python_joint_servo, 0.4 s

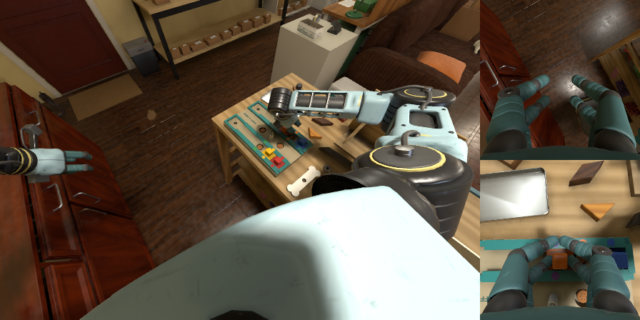R joints 50 72 -73 111 -137 90 33, 428 -441 68, 11 -52 -85, -98 -18 -1, 0, tips 19 -9 128, 19 6 127, -19 17 131, -19 -18 131. L joints 105 68 -115 106 -97 54 -68, 543 300 165, 40 -13 -90, -31 -95 0, 32, tips 19 24 131, 19 -23 131, -19 -24 131, -19 24 131. Torso joints 822. Base. Camera 111 -31 604, 43 -23 -88, -47 -88 0
right.servo_j([0.869, 1.259, -1.269, 1.929, -2.395, 1.579, 0.573])
right.gripper.move(0.000)
right.move_thumb(0.019, -0.009, 0.128)
right.move_index(0.019, 0.006, 0.127)
right.move_middle(-0.019, 0.017, 0.131)
right.move_ring(-0.019, -0.018, 0.131)
left.servo_j([1.826, 1.195, -2.007, 1.847, -1.696, 0.938, -1.195])
left.gripper.move(0.032)
left.move_thumb(0.019, 0.024, 0.131)
left.move_index(0.019, -0.023, 0.131)
left.move_middle(-0.019, -0.024, 0.131)
left.move_ring(-0.019, 0.024, 0.131)
torso.move(0.822)
base.move(0.000, 0.000, 0.000)

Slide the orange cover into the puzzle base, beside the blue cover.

right.servo_j([0.819, 1.382, -1.280, 2.056, -2.387, 1.547, 0.623])
right.move_middle(-0.019, 0.004, 0.126)
right.move_ring(-0.019, -0.005, 0.126)
left.servo_j([1.825, 1.193, -2.007, 1.845, -1.697, 0.938, -1.194])
left.move_thumb(0.019, 0.025, 0.131)
left.move_middle(-0.019, -0.025, 0.131)
left.move_ring(-0.019, 0.025, 0.131)
